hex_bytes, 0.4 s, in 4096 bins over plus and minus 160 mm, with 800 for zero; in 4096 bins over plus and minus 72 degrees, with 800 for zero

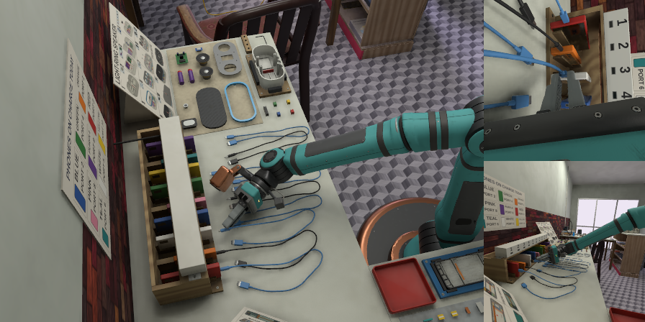R -65 1059 557, -65 24 -72, -13 -97 -20, 11. Camera 1964, -2 81 59, 100 3 0

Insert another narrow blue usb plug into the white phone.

7D18078437DD80B85BFFC
